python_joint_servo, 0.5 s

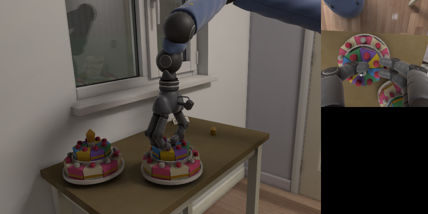R joints 114 14 -118 100 -63 18 116, 756 40 117, 3 3 -100, 52 86 4, 23, tips 0 -25 158, 15 21 161, -15 21 160. Torso joints 592. Base. Camera 595 790 441, 23 -94 -25, -97 -23 -4
arm.servo_j([1.997, 0.248, -2.052, 1.753, -1.103, 0.307, 2.032])
arm.gripper.move(0.023)
arm.move_thumb(0.000, -0.025, 0.158)
arm.move_index(0.015, 0.021, 0.161)
arm.move_middle(-0.015, 0.021, 0.160)
torso.move(0.592)
base.move(0.000, 0.000, 0.000)

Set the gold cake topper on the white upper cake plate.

arm.servo_j([2.062, 0.360, -2.086, 1.858, -1.092, 0.323, 1.839])
arm.gripper.move(0.038)
arm.move_thumb(0.000, -0.032, 0.158)
arm.move_index(0.015, 0.029, 0.161)
arm.move_middle(-0.015, 0.030, 0.160)
